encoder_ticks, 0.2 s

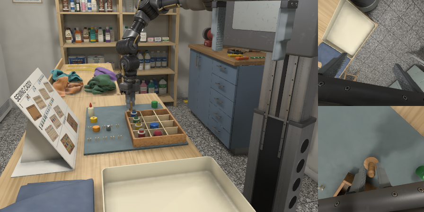R joints 53 84 -103 101 -41 -12 -12, 270 -580 53, 0 0 -100, -91 -41 0, 26. L joints 127 27 -119 98 -75 30 156, 538 245 446, 0 0 -100, 0 100 0, 110. Torso joints 877. Base. Camera 928 524 505, -57 -75 -34, -80 60 1
2656,3000,875,3194,1578,1910,1914,26,3488,2360,690,3159,1195,2392,3821,110,877,0,0,2048

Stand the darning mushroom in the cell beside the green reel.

2656,3000,875,3194,1578,1910,1914,0,3488,2360,690,3159,1195,2392,3821,110,877,0,0,2048
